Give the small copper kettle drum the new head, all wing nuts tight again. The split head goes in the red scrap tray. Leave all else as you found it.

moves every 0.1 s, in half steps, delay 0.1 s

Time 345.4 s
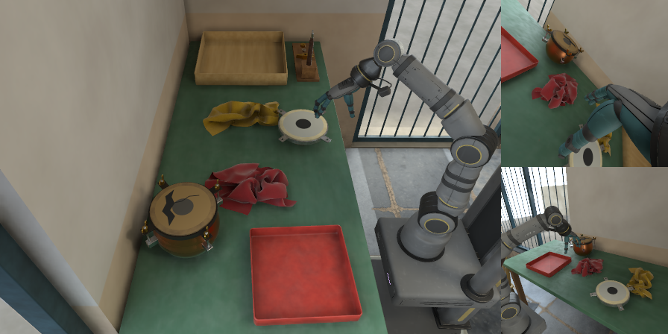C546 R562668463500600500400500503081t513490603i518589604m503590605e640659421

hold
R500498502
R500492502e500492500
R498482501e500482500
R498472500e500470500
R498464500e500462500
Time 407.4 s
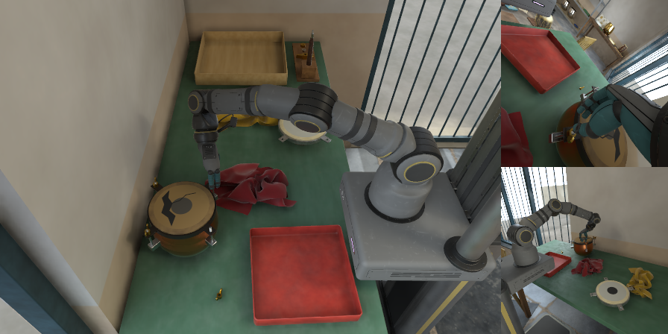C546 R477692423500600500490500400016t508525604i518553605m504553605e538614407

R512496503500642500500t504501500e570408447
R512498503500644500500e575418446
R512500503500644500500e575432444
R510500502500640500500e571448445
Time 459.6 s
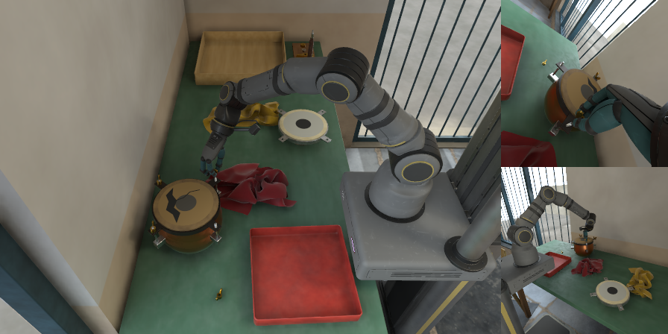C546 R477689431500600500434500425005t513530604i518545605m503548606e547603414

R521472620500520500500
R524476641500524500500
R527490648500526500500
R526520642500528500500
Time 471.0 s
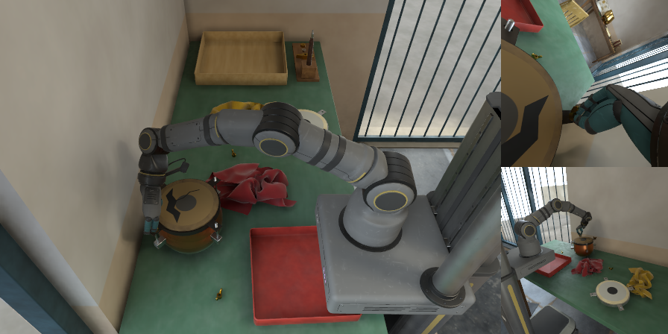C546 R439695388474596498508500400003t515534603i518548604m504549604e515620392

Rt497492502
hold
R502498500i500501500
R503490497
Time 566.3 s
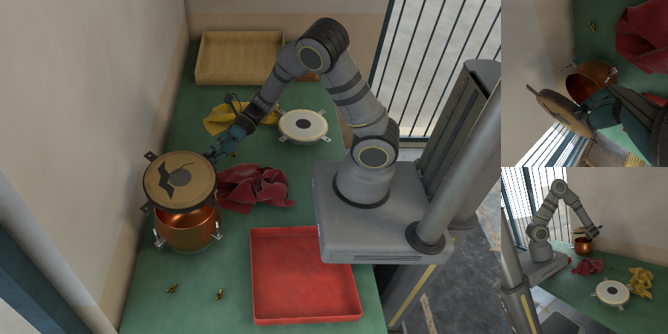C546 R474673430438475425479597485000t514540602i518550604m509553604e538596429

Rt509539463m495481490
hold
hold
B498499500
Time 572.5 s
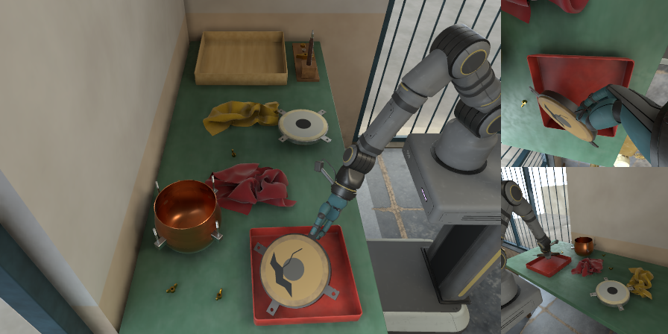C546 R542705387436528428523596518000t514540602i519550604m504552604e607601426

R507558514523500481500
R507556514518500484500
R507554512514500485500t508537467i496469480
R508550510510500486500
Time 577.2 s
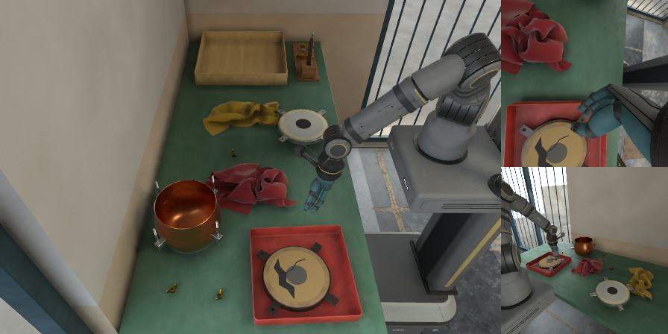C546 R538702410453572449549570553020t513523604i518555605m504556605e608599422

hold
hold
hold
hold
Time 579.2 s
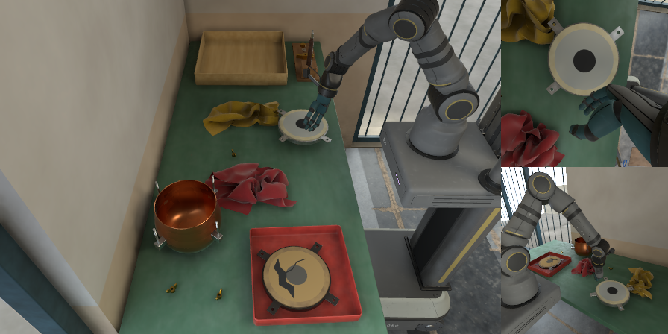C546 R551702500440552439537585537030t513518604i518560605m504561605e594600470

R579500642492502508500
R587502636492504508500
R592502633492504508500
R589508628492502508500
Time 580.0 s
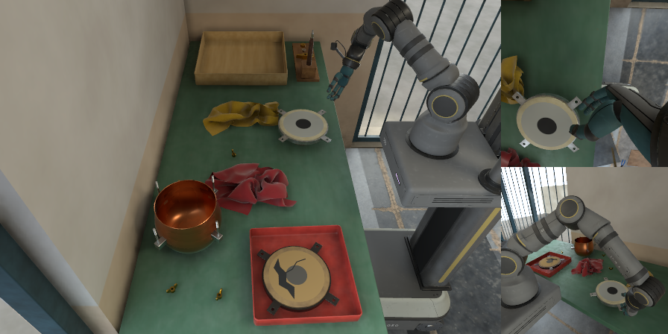C546 R577707542434540436529592527030t513518604i518560605m504561605e597618500

R502538511
R500518502
hold
hold
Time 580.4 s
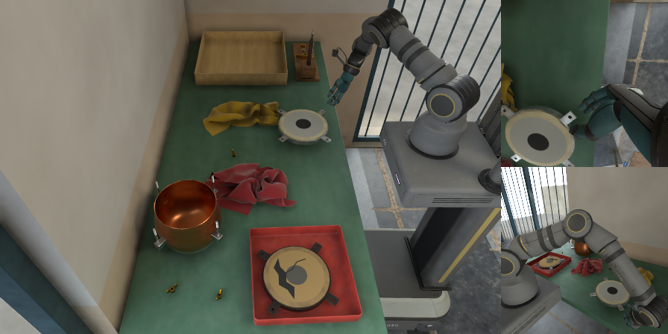C546 R578715546433537436527593525030t513518604i518560605m504561605e599625505

hold
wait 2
R499498498
hold
hold
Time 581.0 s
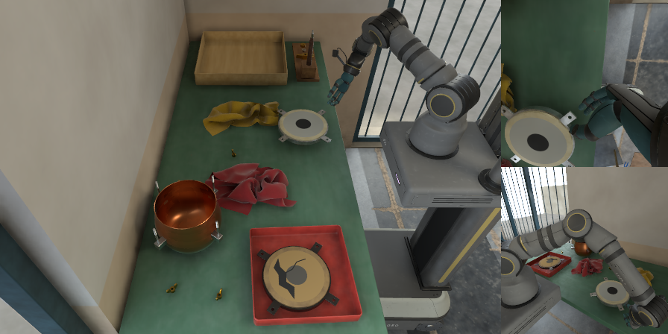C546 R578715545433537436527593526030t513518604i518560605m504561605e599625505

R498500500
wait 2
R493512494
R486522489498500501500
R481532483497500503500
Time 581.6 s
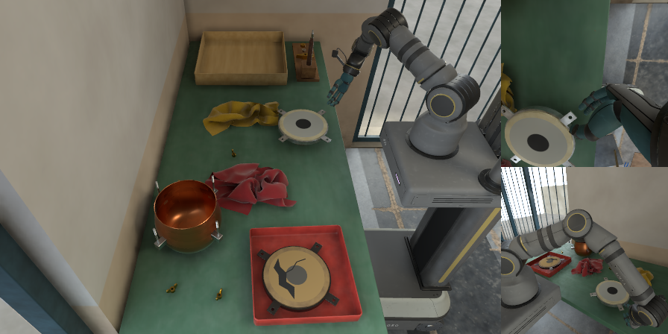C546 R577717545433537436527593525030t513518604i518560605m504561605e598626505

R480530481497500503500
R480528479497500503500
R478522478
R476516478
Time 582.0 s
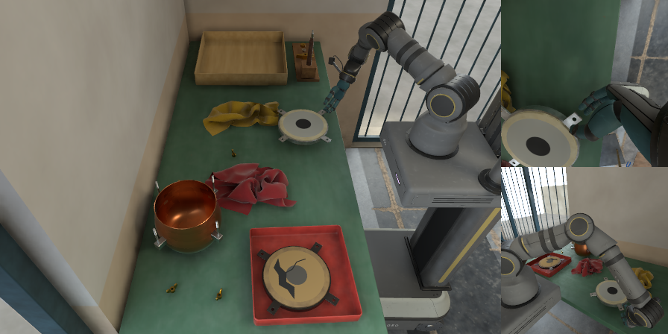C546 R574721542432535435525594524030t513518604i518560605m504561605e598628505

R476510478
R476506478
R478504480
R485502486
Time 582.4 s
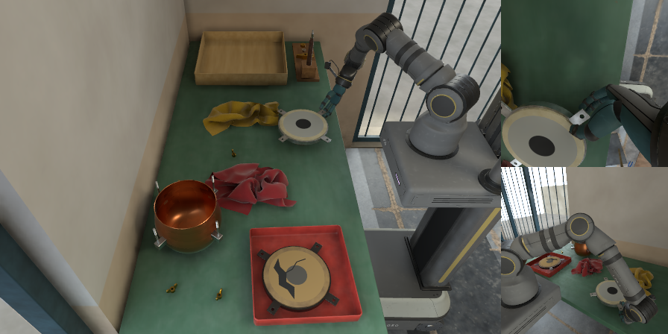C546 R570723537432534435525594523030t513518604i518560605m504561605e596628504

hold
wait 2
Rt500505500i500494500m500495500
hold
Rt500505500i500494500
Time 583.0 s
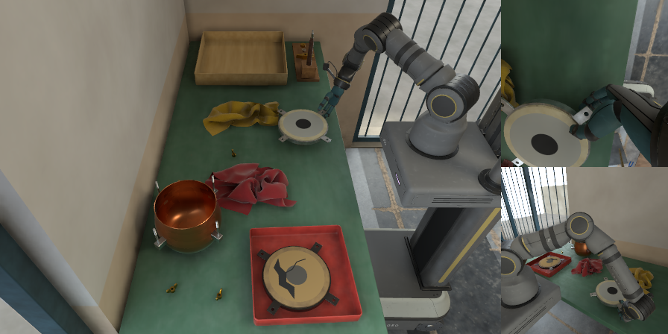C546 R569723537432534435525594523028t513519604i518560606m504560605e595627503

Rt500504500i500494500m500495500
Rt500504500i500494500m500495500
Ri500494500m500495500
Rt500504500i500494500m500495500
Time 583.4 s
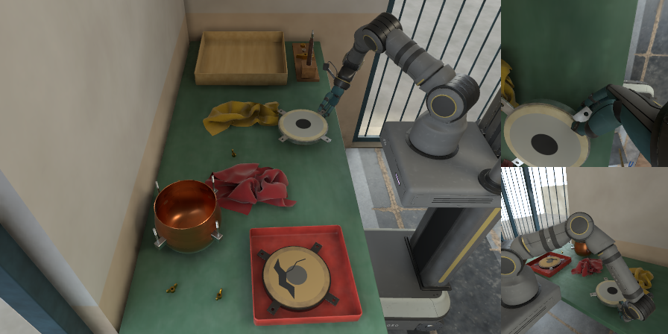C546 R569723537432534435525594523015t513525604i518552606m504553605e595627503

Rt500504500i500499499m500495500
Rt500504500m500495500
Rt500504500m500497500
Rt500504500m500500499
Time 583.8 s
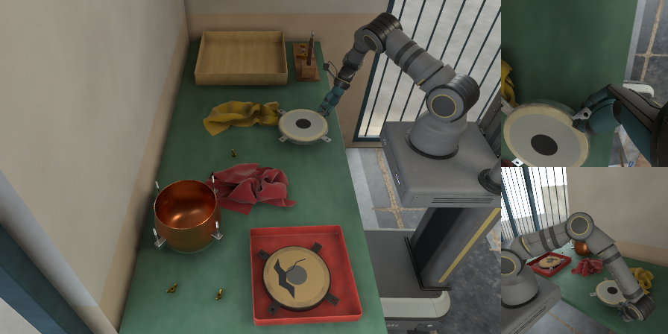C546 R569724537432534435525594523007t513529604i518549605m504549606e595627503

Rt500505500i499501500m500501499
Rt500505500
Rt500505500
Rt501512495i500492497m500495498
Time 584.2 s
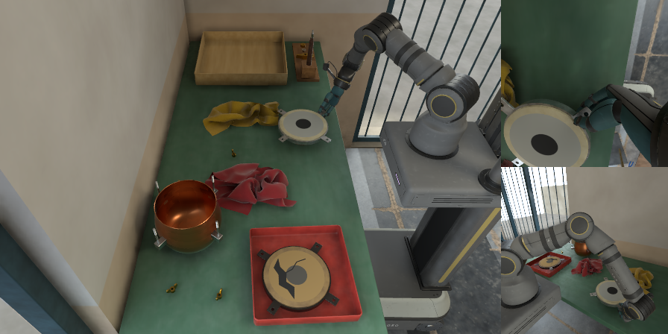C546 R569724537432534435525594523004t513534605i518551605m504550605e595627503

Rt504530481i499478490m501487494
Rt508542463i499468480m501481489
Rt509542461i498467478m501480488
Ri498467477m500479488
Rt509540463
R500496500494500507500
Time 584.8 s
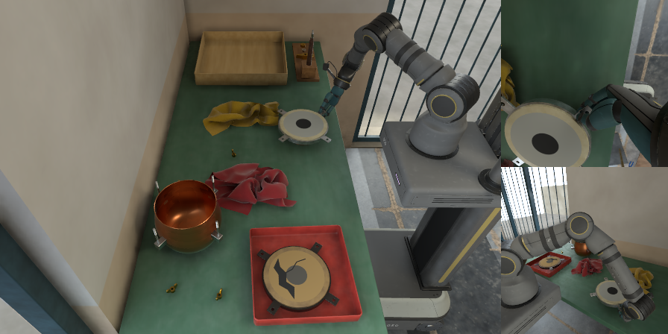C546 R569723537432534435525594524000t513539602i518549605m503549605e595627503

R500492500483500519500m501479487
R500484500475500529500
R500480500471500536500
R499476498472500539500
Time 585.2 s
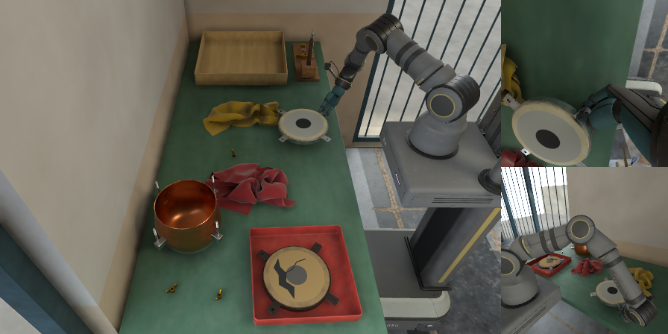C546 R569721537429520433514598514000t514539602i518548604m503548605e600631508

R497476497472500541500
R497474497477500538500t508541462i498468478m501482489
R498474500485498529500
R498468500491498522500t507543460i498470479m501483490
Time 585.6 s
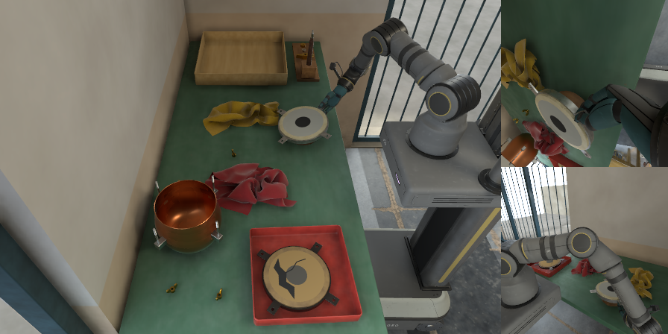C546 R568717536428493431491600499000t515536603i517547604m503546604e606637513

R498462500492498519500
R499454498490500516500
R499448498491500510500e501478494
R499444498
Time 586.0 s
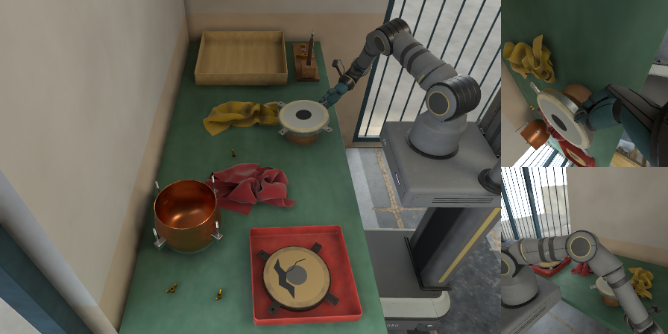C546 R568710536429482431481598494000t515536603i518546604m504546604e608634514

R499446498
R499458498
hold
hold
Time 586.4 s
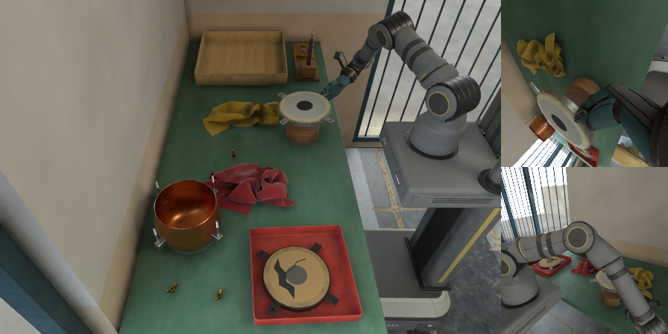C546 R568701536429481432481598493000t515536603i518546604m504546604e607629512

R500498500
hold
hold
hold
R484484482
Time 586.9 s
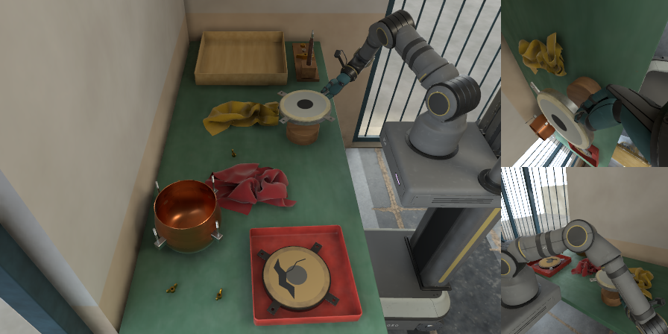C546 R568701536430481431481598493000t515536603i518546604m504546604e607629512

R468470464
R444452440500498502500
R434442425
R427434417500496502500
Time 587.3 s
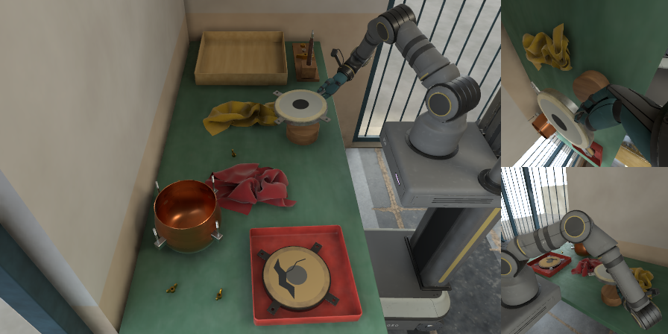C546 R562696529430482431481598494000t515536603i518546604m504546604e605623508

R426432415500496502500
R424432414
R424434414500498500500
R424436414500496500500
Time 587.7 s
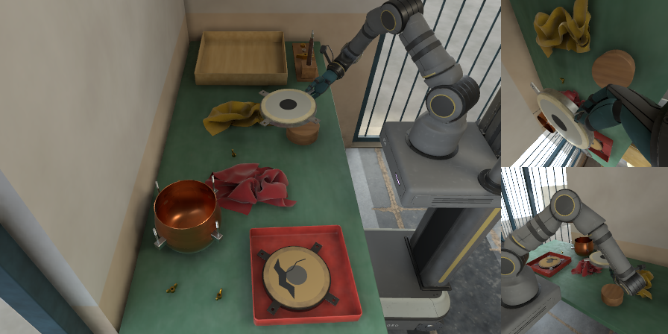C546 R549684514431482430481598494000t515536603i518546604m504546604e602610497

R424438414
R420448411501496502500
R417460406
R416476404t506543460i498471480
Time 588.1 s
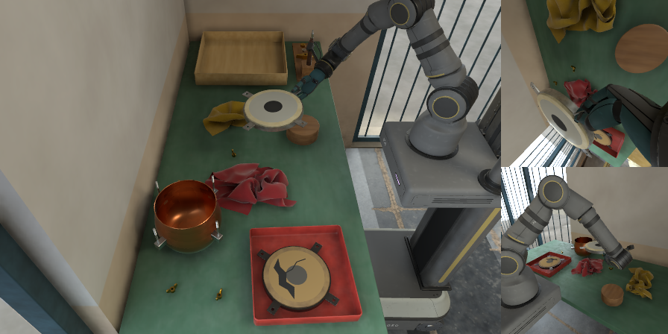C546 R533673496432484428481598496000t515536603i518546603m504546604e602600483

R414488404500498500500
R414496404
R414498404500498500500
R414498404500498502500e470506462
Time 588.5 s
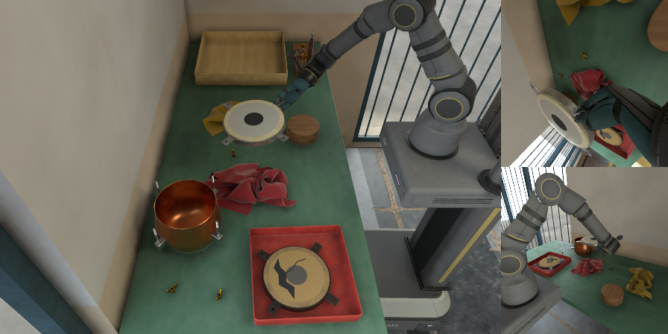C546 R520672481433485427482598496000t514536603i518546603m504546604e600598478

R414498404501498502500
R412498401
R412498403500498500500
R412496403500498500500
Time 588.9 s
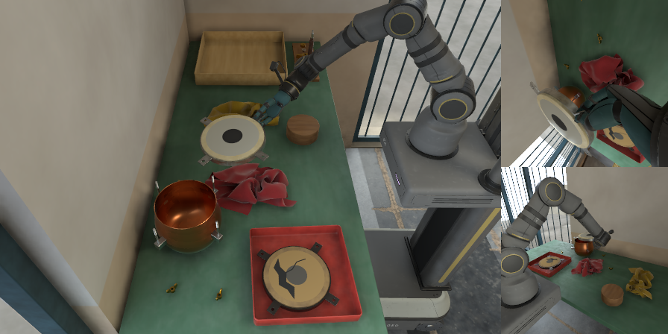C546 R504672464434486426482598497000t514536603i518546603m504546604e594600471

R413498406
R414498404501498502500
R413498406
R417496408
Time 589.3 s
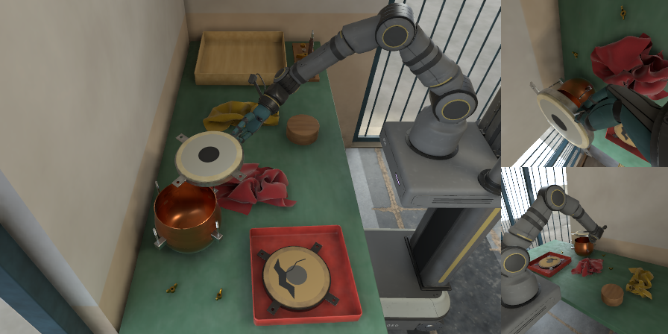C546 R487672444436488424483598498000t514536603i518546603m504546604e586606464

R421498416500500502500
R438498432
R454498450500500500500
R473496473
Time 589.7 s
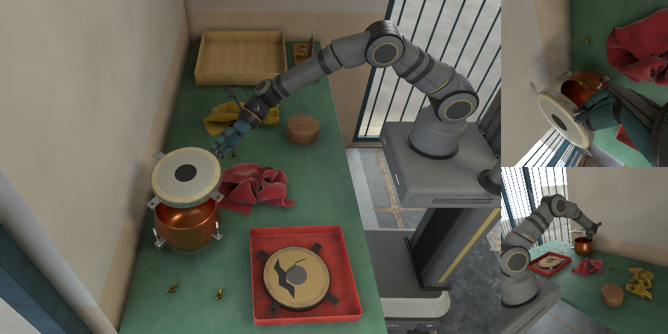C546 R475672430436488424483599499000t514536603i518546603m504546604e580613459

R488496491500500502500
Rt505544461
hold
hold
